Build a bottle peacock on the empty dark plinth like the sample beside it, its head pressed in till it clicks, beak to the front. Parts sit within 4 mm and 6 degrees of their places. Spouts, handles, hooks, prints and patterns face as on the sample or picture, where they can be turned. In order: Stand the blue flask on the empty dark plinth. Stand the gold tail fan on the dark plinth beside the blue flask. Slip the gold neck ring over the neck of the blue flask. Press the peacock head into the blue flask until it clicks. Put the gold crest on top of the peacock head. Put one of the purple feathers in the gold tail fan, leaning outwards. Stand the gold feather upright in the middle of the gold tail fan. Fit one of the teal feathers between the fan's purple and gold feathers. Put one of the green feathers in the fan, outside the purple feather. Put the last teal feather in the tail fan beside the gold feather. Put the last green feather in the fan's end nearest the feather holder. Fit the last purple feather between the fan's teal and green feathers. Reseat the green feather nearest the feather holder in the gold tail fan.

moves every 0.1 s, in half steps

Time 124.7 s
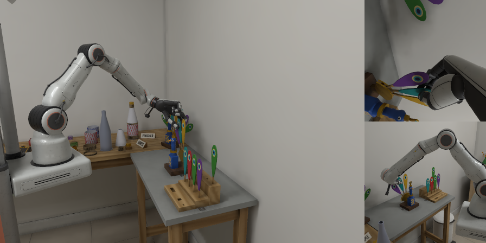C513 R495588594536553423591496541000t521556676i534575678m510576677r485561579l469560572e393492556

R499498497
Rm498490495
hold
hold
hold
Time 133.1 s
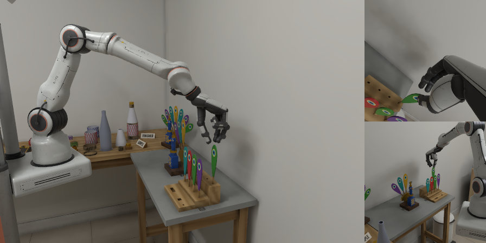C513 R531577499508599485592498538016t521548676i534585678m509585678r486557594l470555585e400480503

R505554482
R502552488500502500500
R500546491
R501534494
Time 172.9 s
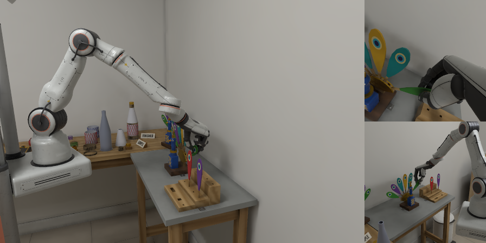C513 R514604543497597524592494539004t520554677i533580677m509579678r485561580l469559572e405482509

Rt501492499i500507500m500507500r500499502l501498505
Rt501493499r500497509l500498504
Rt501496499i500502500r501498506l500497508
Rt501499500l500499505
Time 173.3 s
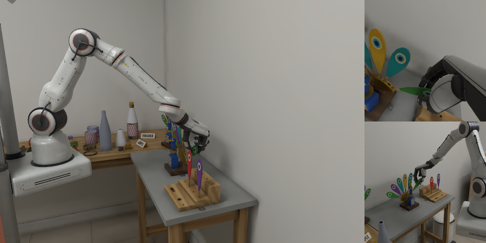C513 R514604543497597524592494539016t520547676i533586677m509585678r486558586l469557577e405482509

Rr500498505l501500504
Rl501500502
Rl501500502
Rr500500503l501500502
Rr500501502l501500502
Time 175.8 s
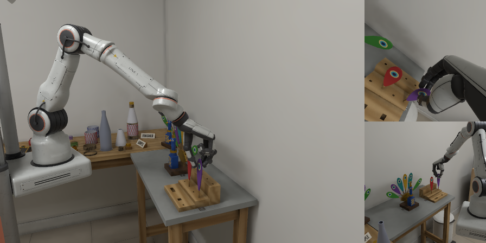C513 R517599490504600493593499537016t521547676i533584677m509585678r486557594l469555584e400480498

R498532495
R499518497
R498508499
hold
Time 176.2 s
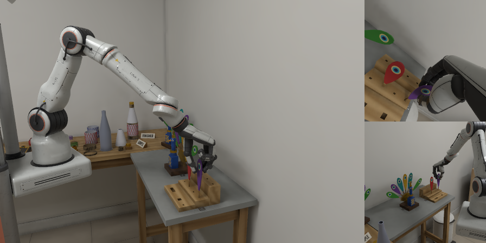C513 R517605489504600493593499537016t521547676i533584677m509585678r486557594l469555584e403482497

hold
Ri500501500m500499500
Rt500504500i500497500m500495500
hold
Rt500504500m500495500
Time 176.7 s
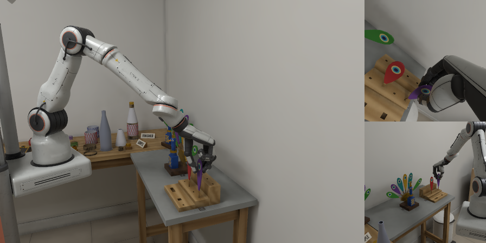C513 R517605489504600493593499537009t521551676i533582677m509581678r486557594l469555584e403482497

Rt500504500i500497500m500495500
Ri500497500m500495500
Rt500504500m500495500
Rt500504500i500497500m500496500
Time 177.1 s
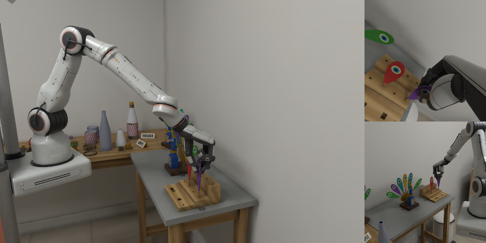C513 R517605489504600493593499537002t521554677i533579677m509576678r486557594l469555584e403482497

Rt500499500i500497501m500500499
Ri500496501
Rt500506498i500499499m500496498
Rt501515496i499497498m499492498r500501496l501501497
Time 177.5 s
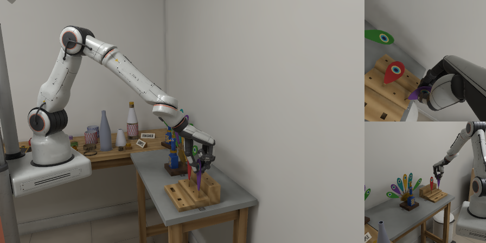C513 R517605489504600493593499537002t521553677i533576678m509576677r486557594l469555584e403482497

Rt502522493i499495497m499489496r500500496l501501496
R497494501t502521493i498492497r500500496
R497490501m499490495r500500496l501501496
R499480502r500500496
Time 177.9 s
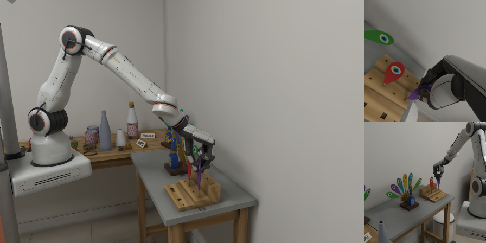C513 R517604489504600493593499537000t522556676i533578678m509574678r486557588l470557579e403482497

R500468500r500501496l501501497
R497460501r500501496l500501497
R497456501
R492452502502500501500r500501496l500501497
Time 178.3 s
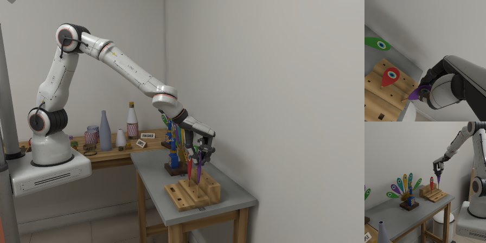C513 R517595489505600493593498536000t521556676i533577678m509574678r486558584l470558575e399480498

R482458508505500503500
R470466518510500503500r499501497l500501497
R457474529515500506500
R450482543520500509500r499502498
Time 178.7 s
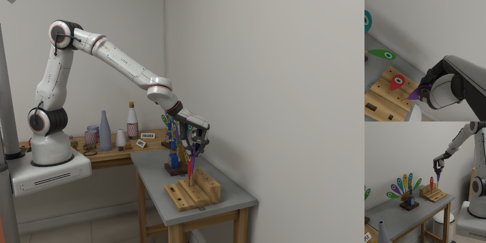C513 R510588495502600502593498536000t521556676i533577678m509574678r486559580l469559572e392477499

R452486561525500509500
R462488575525500509500
R472488587525500509500
R481488592522500509500
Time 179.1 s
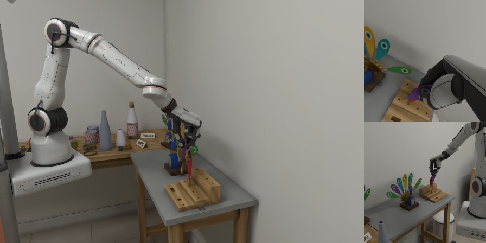C513 R502586513496598520593497535000t521556676i533577678m509574678r485560579l469559572e388475502

R485488592522500509500
R494488592525500509500
R505490589526498507500
R520494578526500507500
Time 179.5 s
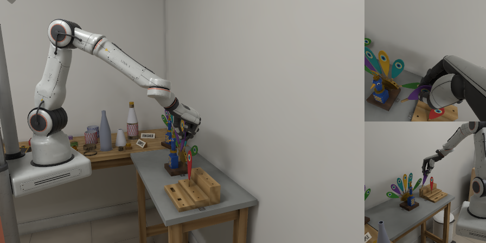C513 R502583530491594534593496535000t521556676i533577678m509574678r485560579l469559572e389475504

R531498569525500509500t501519493m499489494r500501500
R537504558521500507500
R535510548516500504500
R526514536511502501500
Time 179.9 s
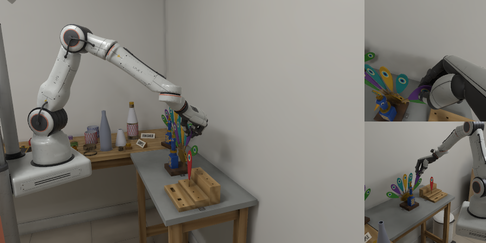C513 R509584544486587547594496535000t521556676i533577678m508574678r486561580l469559572e400479505

R515516524
R508514515503500499500
R502508508
R500504504
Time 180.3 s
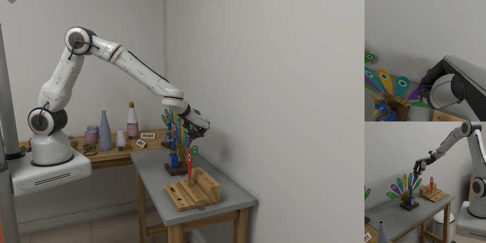C513 R512587548486586549594496535000t521556676i533577678m508574678r486561580l469559572e403481506

R499500502501502498500
hold
hold
hold
R497500501
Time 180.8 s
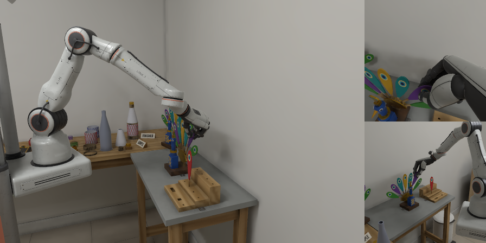C513 R512587548487586549594495534000t521556676i533577678m508574678r486561580l469559572e403481506

R496500500
R495502502
R496502503
R496504503
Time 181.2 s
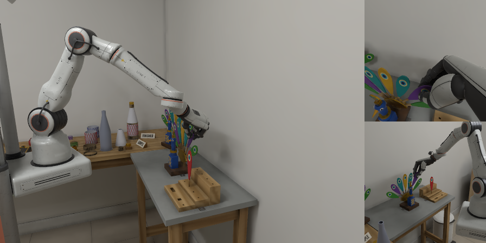C513 R512588549487586549594495534000t521556676i533577678m508574678r486561580l469559572e403481506

R496504503
R497506505500496500500
R496508507501494498500
R495512509502490496500t501518494i499491497
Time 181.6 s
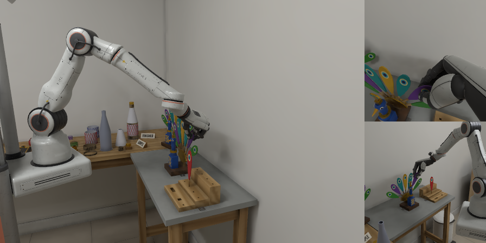C513 R511589549486586549593494537000t521556676i533577678m508574678r486561580l469559572e404482506

R496512512503488495500
R497512510501490494500
R495510509500492496500
R495510509501494498500
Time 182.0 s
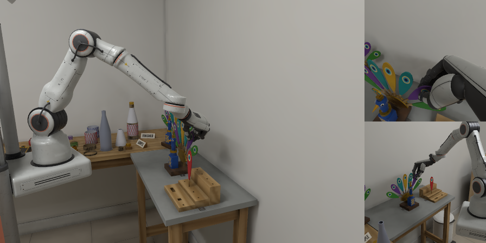C513 R511591551486586549590490543000t521556677i534577678m508574678r486561580l469559572e407483506

R495510509
R494510508
R494512508
R494512508
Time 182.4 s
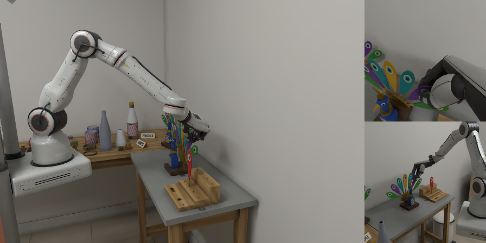C513 R511593552485586549589490544000t521556677i534577678m508574678r486561580l469559572e408484506

R494512508
R493512510
R492516511
R492518511
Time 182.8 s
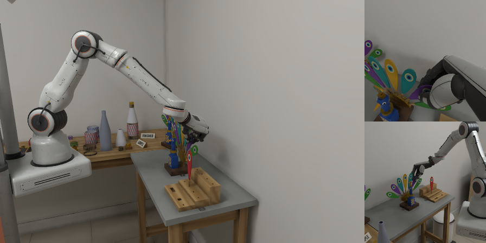C513 R510595554485586549589490544000t521555677i534576678m508574677r486561580l469559572e409484506

R495508509
R495502504
hold
hold
R497498501
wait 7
Rt500516494i498493496m500491496
Rt500507498i499497499m500496499
Rt500499500i500501500m500501500
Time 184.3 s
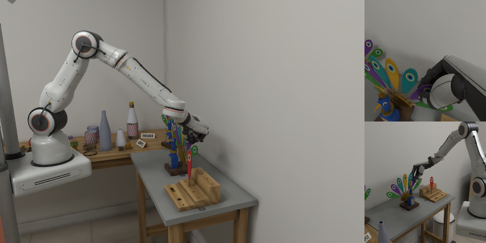C513 R510595554485586549589490544000t521555677i534577677m508574677r486561580l469559572e409485507

Rt500499500r501500500l499500500
Rt500498500i500502500m500502499
Rt500498500i500502500m500502500
Rt500496500i500505500m500505500r500500501l500500501
Rt500495499i500506500m500508500r499496504l502498505
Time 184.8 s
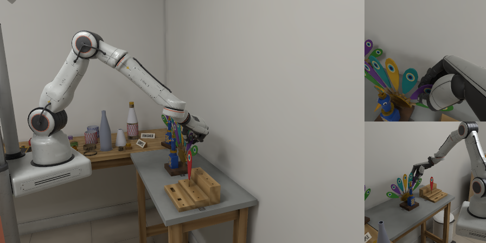C513 R510596554485586549589490544006t521551677i534580678m508577677r487561580l468559572e409485507

Rm500507500r499497509l502497507
Rt500498500r499499506l501499504
Rm501502501r500500504l501497505
Rr500500503l501498504
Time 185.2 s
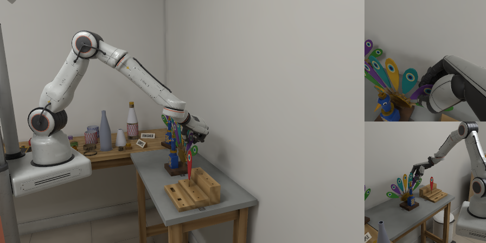C513 R510596554485586549589490544016t521547677i534585678m509585678r486558588l469555580e409485507

Rl501498504
Rr500500503
Rr500500503l500500502
Rt500499500i500502500m500502500r500500503l500501502
R499496497t500493500i500507500m500508500
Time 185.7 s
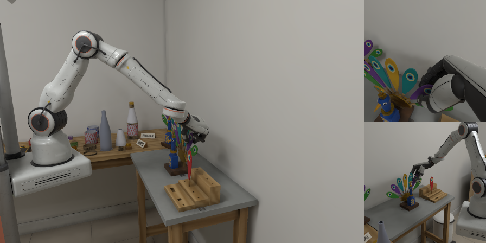C513 R510596554485586549589490544018t521547677i534586678m509586678r486557593l469555584e409485507

R499494493t500488500i500513500m500513500
R503484486t500484500i500516500m500516500
R506474480t500483500i500517500m500517500
R507464474t500487500i500512500
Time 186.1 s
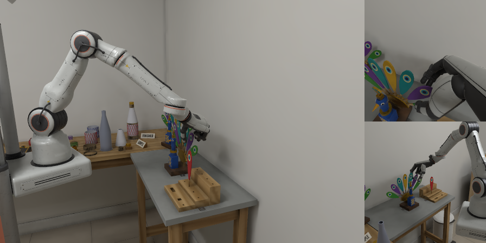C513 R511593552485586549589490544051t521531677i534603678m509603678r486557593l469555584e408484506

R507458470
R498456465
R487458466
R469460468
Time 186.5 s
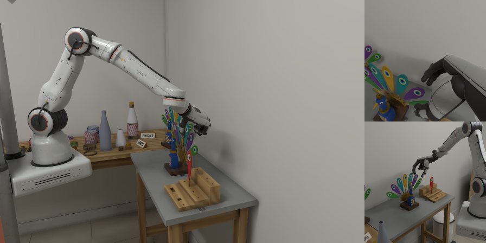C513 R510583544486586549589490544065t521523677i534609678m509609678r486558593l469555585e404482504

R455466469
R451472474
R450478478
R460486486
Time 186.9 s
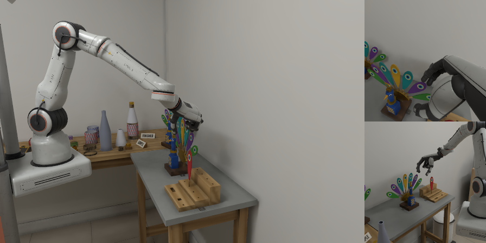C513 R500577538486586549590490543065t521523677i534609678m509609678r486558593l469555584e394477503

R473492490
R487496495
hold
hold
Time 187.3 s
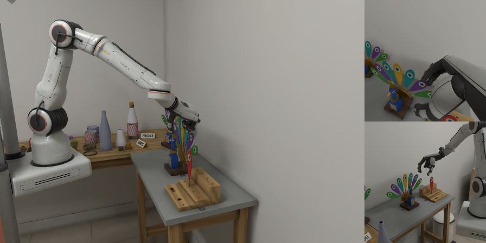C513 R498576537485586549589490544065t521523677i534609678m509609678r486558593l469555585e391476503

R504502500t501504500i500499500m500498500
R513508498500502500500t501510500i500493500m500492500
R523516494501504503500t500514500i500489500m500488500
R532522490500504504500t500512500i500489500m500488500
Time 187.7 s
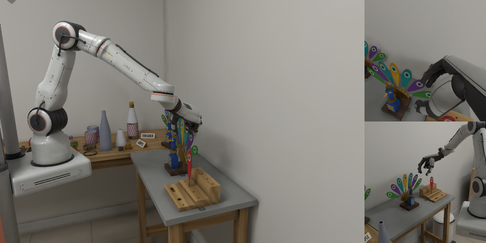C513 R502579536485586549590492542044t521534677i534601678m509600678r486558593l469555585e394477502

R546530486500506504500t500511500i500489500m500487500
R553536485500508504500t500510500i500489500m500487500
R552540487501508503500t500509500i500489500m500494500
R547540493499508502500t500503500i500496500m500495500
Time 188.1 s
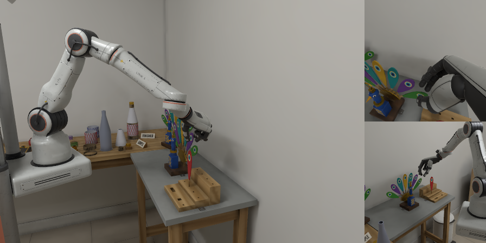C513 R513588533484585550592495538020t522546677i534587678m509587678r486558593l469555585e406483500

R534538500499506502500t500499500i500499500m500499500
R519536508500504500500t500507498i499498499m499495498r500500499l501500499
R505534516500504500500t500502500i500498500m500499500r500500501l501500500
R495534522t500505499i500498500m500497499r500499500
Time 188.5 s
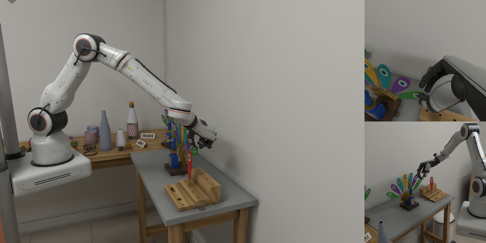C513 R517596536483585551593497536014t522549676i533586678m509584678r486557593l470555584e413488500

R490532524t501511497i499495499m500495498r500500497l500501497
R488528523t500501500i499500500m500500499r499500500l500500501
R489524521t500495501i500500501m500503501r500500501l500500501
R491520518i501502501
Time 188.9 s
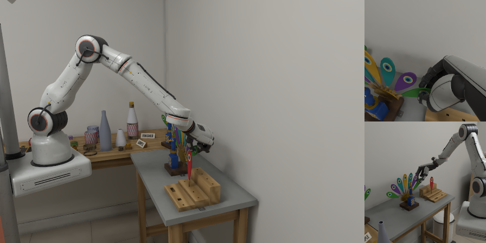C513 R515602540484585551593497535013t522550676i533585678m509584677r486557593l470556584e414489501

R492512511
R494506508
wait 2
R498498499
hold
Rt500502500i500497500m500498500
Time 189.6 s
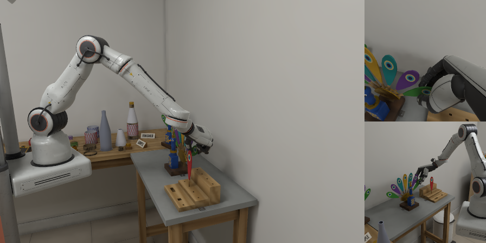C513 R515604542484585551593496535016t522548676i534585678m509585678r486557594l470556585e415489502

Rt500505500i500495500m500495500
R499498502498500499500i500495500
R499498502497500501500t500504500i500495500m500495500
R500496500t500503500i500495500m500495500
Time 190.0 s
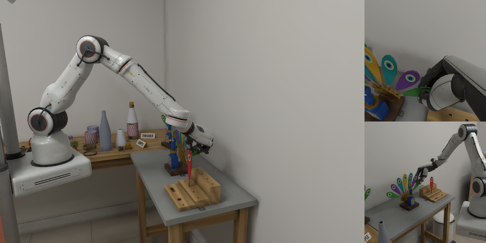C513 R515604542484585550593497535006t522553676i534580678m509580678r486557594l470556585e415489502

Rt499503500i500495500m500495500
Rt499504500i500495500m500495500
Rt500504499i499497499m500498499
Rt501514495i498494497m499495496r500501497l500500497
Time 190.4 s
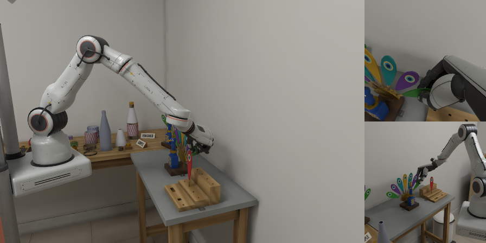C513 R515604542484585550594497535001t521554677i534576679m509576679r486557594l470556585e415489502

Rt503523491i497490495m499491494r500500496l501500496
Rt503524490i497489495m499490494r500500496l501501496
Rt503523491i497488495m499489495r500500496l501501496
Rr500500496l501501496
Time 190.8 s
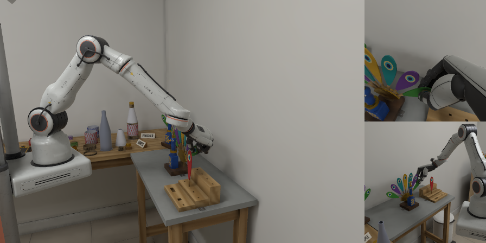C513 R515604542484585550593497535000t522556676i533576678m509576677r486557589l470556580e415489502

R498498499r500501496
Rr500501496l500501497
R499500497502500501500
R500502496r499501496l500501497
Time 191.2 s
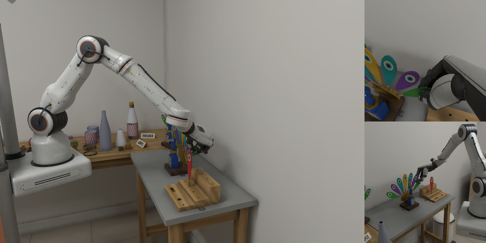C513 R515604542484585550594497535000t521556676i533576678m509576677r486558584l470558576e415489502

R501504494504500502500
Rr499501497l500501497
R497500496
Rr500502498l500501499
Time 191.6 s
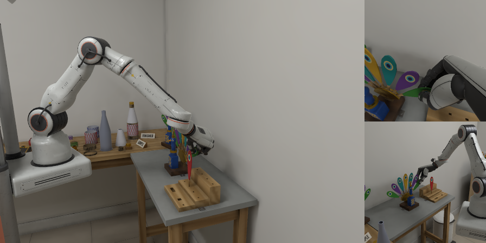C513 R516605541483584551594498535000t521556676i533576678m509576677r486559581l469559573e416490501

hold
R498498499
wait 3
R497496501
R496494503496500498500
R495492504
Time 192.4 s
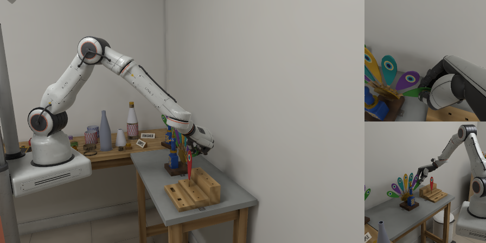C513 R515605541483584551594498535000t521556676i533576678m509576677r486560580l469559572e416490502

R495492504496500498500
R496494503
hold
hold
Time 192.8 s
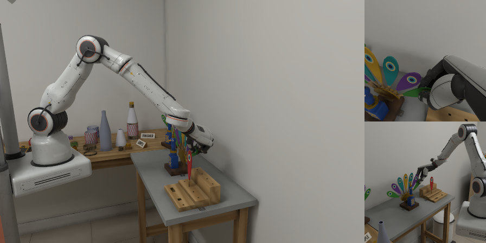C513 R515604542484586549594497535000t522556676i533576678m509576677r486560580l469559572e415489502

Rt502517494i499491497m500492496
Rt500506498i500497499m500497499
Rt500499500i500501500m500501500
Rt500499500i499501500
Rt500499500i499502500m500502500
Rt500498500i500502500m500502500
Rt500494500i500507500m500507500r500499502l500499502
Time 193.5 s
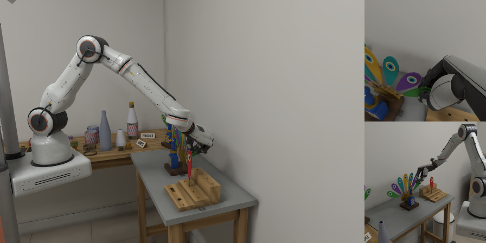C513 R515604542484585549594497535004t521553676i533578678m509578678r486560580l469559572e415489502

Rt500494500m500507500r500496504
Rt500496500r500498508l501497507
Ri501502500r500499506l501499504
Rr500500504l501498507
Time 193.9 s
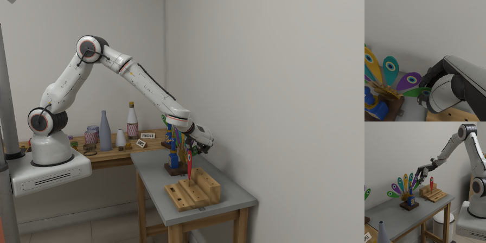C513 R515604542484585549594497535015t521548676i533585678m509585678r486557586l469557577e415489502

Rr500500503l501499506
Rr500500503
Rr500500503
Rr500500503
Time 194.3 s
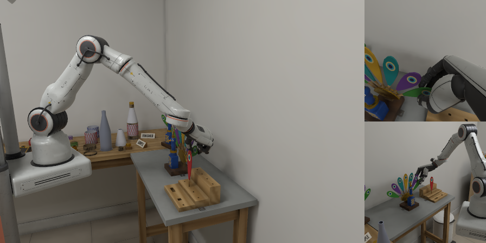C513 R515604542484585549594497535016t521548676i534585678m509585678r486557591l470556584e415489502

R498496499t500496500i500503500m500504500r500500503l500500501
R500494496t500491500i500509500m500509500
R502488492t500486500i500514500m500514500
R503480486t500483500i500517500m500517500
